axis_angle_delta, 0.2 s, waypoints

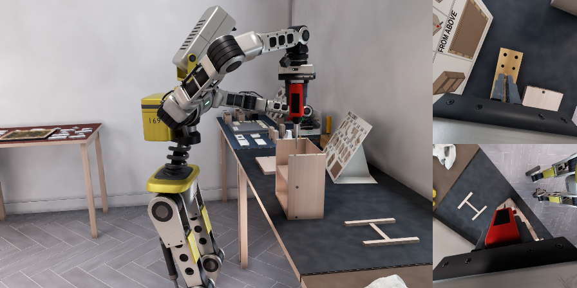R 443 -139 1240, 1 0 -100, -97 23 -1, 42. L 517 423 898, 8 -28 -96, -96 -28 0, 6. Base. Camera 420 -1414 1432, -19 95 -25, 98 18 -3

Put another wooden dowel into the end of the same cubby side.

right position: 0.0 0.0 0.1; gripper: 3.2
left position: -1.4 -3.4 3.5; rotation: -0.90 0.38 -0.21 0.1; gripper: 0.0
base: 0.0 0.0 0.0
